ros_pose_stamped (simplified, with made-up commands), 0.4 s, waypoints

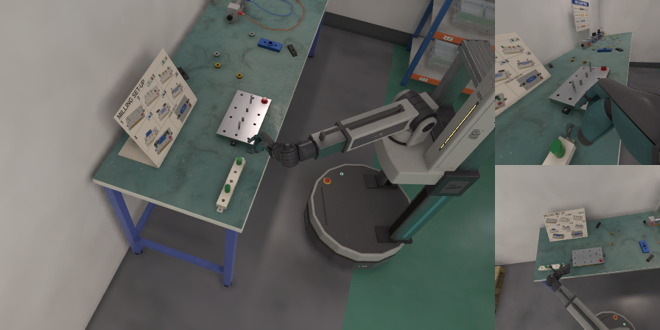R 719 94 91, 73 -11 -68, -16 -99 0, 16, tips 15 23 122, 15 71 123, 7 36 87, -8 32 79, -18 32 70. Base. Camera 832 1075 1415, -7 -55 -83, -100 1 7
pose: {position: {x: 0.7192, y: 0.0944, z: 0.0911}, orientation: {x: 0.913, y: -0.071, z: 0.401, w: 0.032}}
gripper: {position: 0.0160}
thumb: {thumb_x: 0.0146, thumb_y: 0.0228, thumb_z: 0.1216}
index: {index_x: 0.0154, index_y: 0.0715, index_z: 0.1229}
middle: {middle_x: 0.0066, middle_y: 0.0362, middle_z: 0.0872}
ring: {ring_x: -0.0085, ring_y: 0.0319, ring_z: 0.0785}
little: {little_x: -0.0181, little_y: 0.0324, little_z: 0.0702}
base: {forward: 0.0000, left: 0.0000, turn_left: 0.000}

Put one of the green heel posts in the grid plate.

pose: {position: {x: 0.7289, y: 0.1420, z: 0.0762}, orientation: {x: 0.913, y: -0.073, z: 0.400, w: 0.032}}
gripper: {position: 0.0155}
thumb: {thumb_x: 0.0146, thumb_y: 0.0232, thumb_z: 0.1215}
index: {index_x: 0.0153, index_y: 0.0718, index_z: 0.1229}
middle: {middle_x: 0.0066, middle_y: 0.0360, middle_z: 0.0871}
ring: {ring_x: -0.0085, ring_y: 0.0318, ring_z: 0.0782}
little: {little_x: -0.0178, little_y: 0.0328, little_z: 0.0705}
base: {forward: -0.0001, left: 0.0001, turn_left: 0.000}
